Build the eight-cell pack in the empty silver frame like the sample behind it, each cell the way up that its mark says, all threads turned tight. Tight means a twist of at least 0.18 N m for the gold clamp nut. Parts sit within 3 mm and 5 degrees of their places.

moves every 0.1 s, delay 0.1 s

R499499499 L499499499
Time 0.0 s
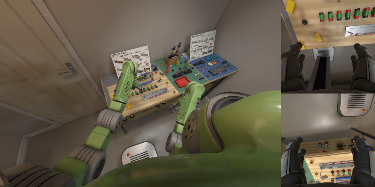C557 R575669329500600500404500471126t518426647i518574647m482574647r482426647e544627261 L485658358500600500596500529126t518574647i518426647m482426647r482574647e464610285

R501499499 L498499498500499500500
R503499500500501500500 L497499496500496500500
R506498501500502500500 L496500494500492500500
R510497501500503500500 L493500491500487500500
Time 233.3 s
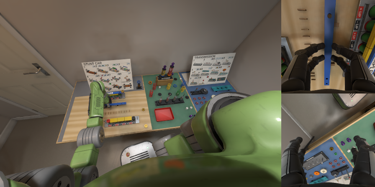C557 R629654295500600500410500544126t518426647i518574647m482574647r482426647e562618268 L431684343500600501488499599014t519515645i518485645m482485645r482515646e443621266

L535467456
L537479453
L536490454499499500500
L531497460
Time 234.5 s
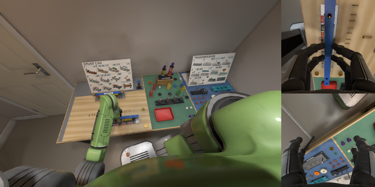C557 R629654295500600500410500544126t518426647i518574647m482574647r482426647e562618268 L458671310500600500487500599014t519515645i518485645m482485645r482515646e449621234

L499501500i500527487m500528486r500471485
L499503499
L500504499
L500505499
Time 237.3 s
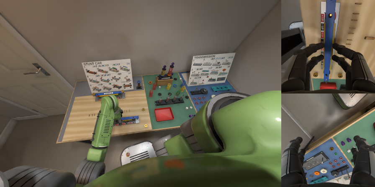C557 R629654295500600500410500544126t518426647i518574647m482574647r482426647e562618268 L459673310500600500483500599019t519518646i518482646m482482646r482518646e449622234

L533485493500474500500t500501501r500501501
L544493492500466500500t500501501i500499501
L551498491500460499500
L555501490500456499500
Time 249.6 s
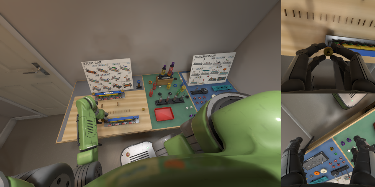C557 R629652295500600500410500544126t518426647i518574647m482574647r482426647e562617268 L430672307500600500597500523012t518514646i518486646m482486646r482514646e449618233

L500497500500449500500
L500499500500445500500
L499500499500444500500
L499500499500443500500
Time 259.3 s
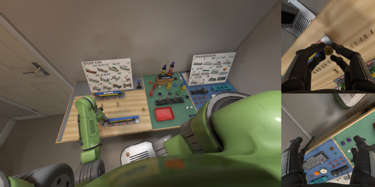C557 R629652295500600500410500544126t518426647i518574647m482574647r482426647e562617268 L430671306500600500414500551012t519514647i518486647m482486647r482514646e449627234

L500500499500444500500
L500500500500444500500
L499499500500443499500e500503501
L499499499500443499500e500498500
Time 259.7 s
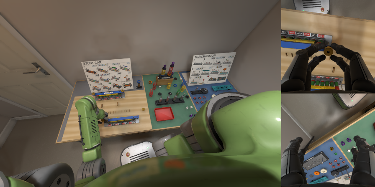C557 R629652295500600500410500544126t518426647i518574647m482574647r482426647e562617268 L430671307499600500405500469012t519514647i518486647m482486647r482514646e448632235

L500500499500444500500e500498499
L500501499500444500500e500500500
L500500499500444500500e500499500
L499499499500443500500
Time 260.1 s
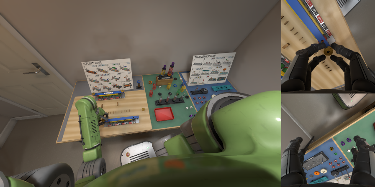C557 R629653295500600500410500544126t518426647i518574647m482574647r482426647e562617268 L430672307500600500462500408012t519514647i518486647m482486647r482514646e448632235

L499500499500443500500e500502500
L499501499500444500500
L500502499500444500500
L500502500500444500500
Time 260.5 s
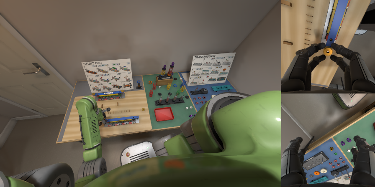C557 R629653295500600500410500544126t518426647i518574647m482574647r482426647e562618268 L430673306500600500545500411012t519514647i518486647m482486647r482514646e448633236

L499502499500457500500
L499501499501480500500
L500500499501495500500t500495500i500505500m500505500r500496500
hold
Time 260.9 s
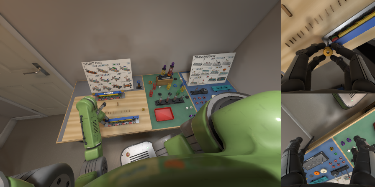C557 R629653295500600500410500544126t518426647i518574647m482574647r482426647e562617268 L430673306500600500588500453012t519514647i518486647m482486647r482514646e448637236

Lt500495500i500505500m500505500r500496500
Lt500495500i500505500m500505500r500495500
Lt500495500i500505500m500505500
Li500505500m500505500r500495500
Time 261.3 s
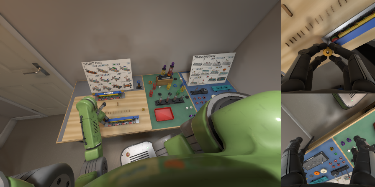C557 R629653295500600500410500544126t518426647i518574647m482574647r482426647e562618268 L430673307499600500588501453002t519508647i518491647m482491647r482510646e448637236

Lt500496498i500507497m500507497r500494498
Lt500486493i500521489m500521489r500480490
Lt500480489i500528483m500528483r500473484
Li500527484
Li500527484
Li500528484m500527484
L500500499500512500500i500529483m500528483r500474484
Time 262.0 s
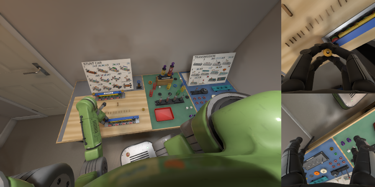C557 R629653295500600500410500544126t518426647i518574647m482574647r482426647e562617268 L430673306500600500588501453000t519504646i518494647m482495646r482505646e448637236

L500500499500533500500t499481489i500529482r500473483
L500500499500547500500i500530482m500528482
L500499499500552500500t499482490i500528483m500527483r500474484
L500499499500552500500t500480488i500531480m500530480r500471481
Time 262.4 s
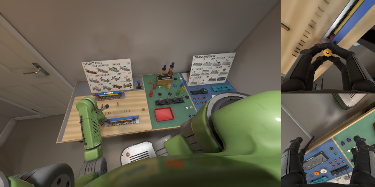C557 R629653295500600500410500544126t518426647i518574647m482574647r482426647e562618268 L430673307500600500561500421000t519503646i518494647m482496646r482505646e448636236

L500500499500552500500t500478486i500534477m500533477r500468478
L500500499500552500500t500477485i500536476m500534476r500466477
L500499499500553500500
L500499499500553500500
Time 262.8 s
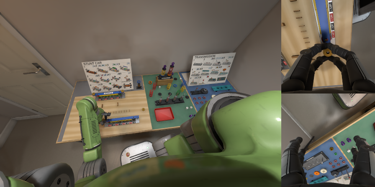C557 R629653295500600500410500544126t518426647i518574647m482574647r482426647e562617268 L430674306500600500486500401000t519503646i518494646m482496646r482505646e449632235

L500499499500552500500
L500499499500552500500
L500499499500552500500
L500499499500552500500
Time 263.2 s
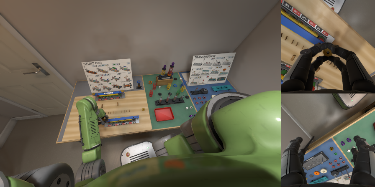C557 R629653295500600500410500544126t518426647i518574647m482574647r482426647e562617268 L430673306500600500419500441000t519503646i518494646m482496646r482505646e449629234

L500499499500553500500
L500499499501552500500
L500499499501552500500
L500499499500552500500
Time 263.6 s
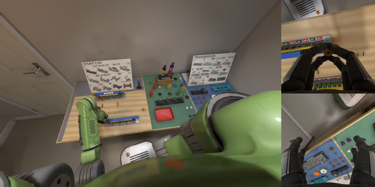C557 R629653295500600500410500544126t518426647i518574647m482574647r482426647e562617268 L430673307500600500401500517000t519503646i518494646m482496646r482505646e449626233

L500499499500552500500
L500499499500553500500
L500499499500553500500
L500499499501552500500
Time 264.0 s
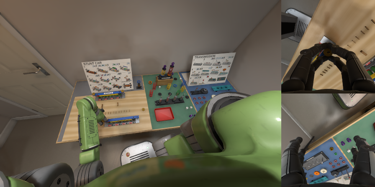C557 R629653295500600500410500544126t518426647i518574647m482574647r482426647e562617268 L430673307500600500443500582000t519503646i518494646m482496646r482505646e449622233

L500499499501552500500
L499499499500553500500
L500499499500552500500e500498500
L500499499501552500500
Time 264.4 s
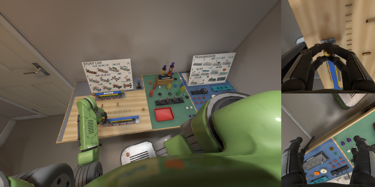C557 R629653295500600500410500544126t518426647i518574647m482574647r482426647e562617268 L430673307500600500520500598000t519503646i518494646m482496646r482505646e449619233

L500499499501552500500e500500499
L500499499500553500500e500503501
L500499499500553500500
L500499499500540500500
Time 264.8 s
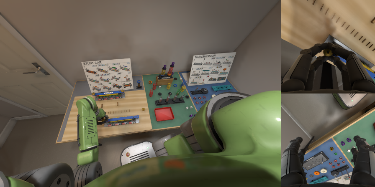C557 R629652295500600500410500544126t518426647i518574647m482574647r482426647e563617268 L430672307500600500584500555000t519503645i518494647m482496646r482505646e449618232

L500499499500519500500
Lt499479487i500533478m500531479r500470480
Lt499484491i500527485m500525485r500476486
hold
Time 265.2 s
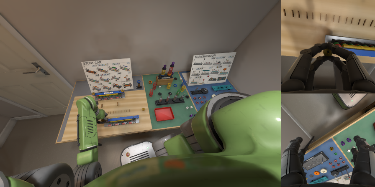C557 R629652295500600500410500544126t518426647i518574647m482574647r482426647e562617268 L430672306500600500598500520000t519503645i518494647m482496646r482505646e449617232

Lt499486492i500524486m500522487r500478487
Lt500496497i500512493m500510494r500490494
Lt500507500i500498498m500496499r500503499
Lt500510501i500493500m500491500r500508501
hold
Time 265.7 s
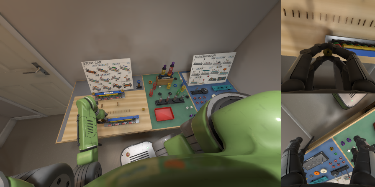C557 R629652295500600500410500544126t518426647i518574647m482574647r482426647e562617268 L430672307500600500598500521000t519506646i518493646m482495646r482507645e449617232

Li500493501m500493501
hold
Li500498500
hold
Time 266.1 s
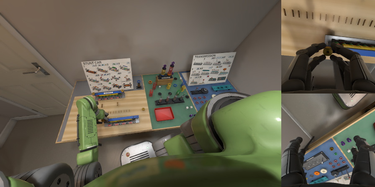C557 R629652295500600500410500544126t518426647i518574647m482574647r482426647e562617268 L430672307500600500598500521011t519514647i518486646m482486646r482513647e449617232

Li500501500
L499499499500487500500
L499497499500465500500
L500496500500450500500
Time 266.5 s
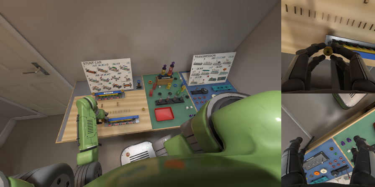C557 R629652295500600500410500544126t518426647i518574647m482574647r482426647e562617268 L430672306500600500593500536012t519514647i518486646m482486646r482513647e449617232

L500498500500445500500
L500500499500444500500
L499500499500443500500
L499499499500444500500
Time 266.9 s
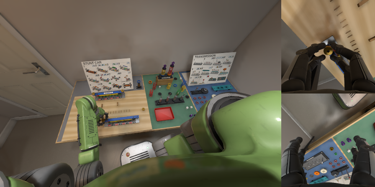C557 R629652295500600500410500544126t518426647i518574647m482574647r482426647e562617268 L430671307500600500536500593011t519514647i518486646m482486646r482513647e449621233

L500500499500444500500
L500500499500444500500
L499500500500444500500
L499500500500444500500
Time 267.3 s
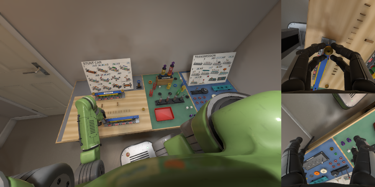C557 R629652295500600500410500544126t518426647i518574647m482574647r482426647e562617268 L430671307500600500453500588011t519514647i518486646m482486646r482513647e449626234

L500500499500445499500
L500500499500445499500
L499500499500444500500
L499500499499444500500e500503502
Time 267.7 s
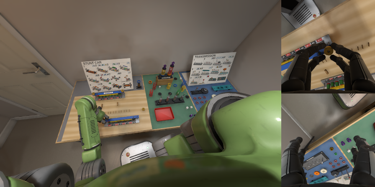C557 R629652295500600500410500544126t518426647i518574647m482574647r482426647e562617268 L430671307500600500403500524011t519514647i518486646m482486646r482513647e448630235

L499500499499444500500
L500500499500444500500e500501501
L500500500500444500500e500500499
L499499500500444500500e500499500
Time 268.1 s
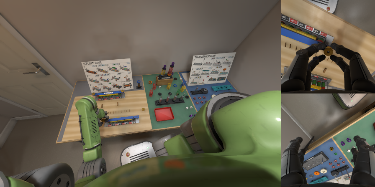C557 R629653295500600500410500544126t518426647i518574647m482574647r482426647e562617268 L430672306500600500418500442011t519514647i518486646m482486646r482513647e448632235

L499499499500444500500e500500500
L499499499500444500500e500500499
L499500499500444500500e500500499
L499500499500444500500e500500499
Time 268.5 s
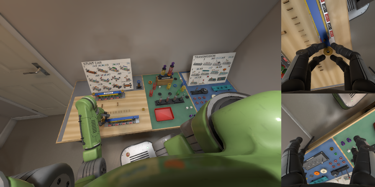C557 R629653295500600500410500544126t518426647i518574647m482574647r482426647e562617268 L430672307500600500490500400011t519514647i518486646m482486646r482513647e448632235

L500501499500445500500e500501499
L500502499500445500500
L499503499500444500500e500507501
L499502499500456500500
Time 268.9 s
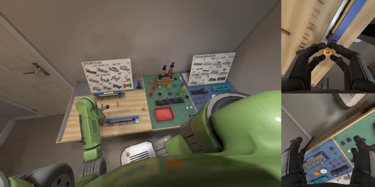C557 R629653295500600500410500544126t518426647i518574647m482574647r482426647e562617268 L430672307500600500568500427011t519514647i518486646m482486646r482513647e448633236

L500501500501479500500
L500500500t500495500i500505500m500505500r500495500
hold
Lt500495500r500495500
